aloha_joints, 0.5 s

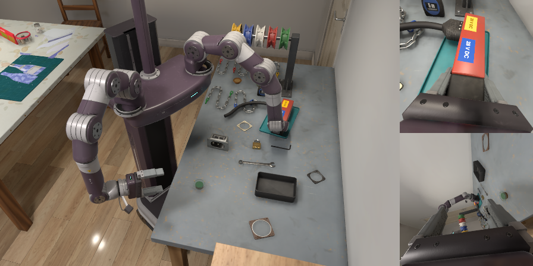R joints 59 55 46 76 -125 -83 -85, 323 -270 219, 41 90 -15, -10 -12 -99, 94. L joints 21 77 34 58 -77 50 -16, 344 476 34, -31 68 -66, 92 40 -2, 63. Torso joints 821. Base. Camera 1014 -654 1204, -55 47 -69, 68 73 -4
[0.366, 1.337, 0.597, 1.013, -1.343, 0.875, -0.283, 0.67, 1.028, 0.954, 0.808, 1.321, -2.178, -1.454, -1.482, 1.00, 0.821, 0.000, 0.000, 0.000]

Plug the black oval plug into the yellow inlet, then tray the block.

[0.365, 1.385, 0.538, 0.974, -1.237, 0.914, -0.338, 0.56, 1.028, 0.955, 0.808, 1.321, -2.178, -1.455, -1.481, 1.00, 0.821, 0.000, 0.000, 0.000]
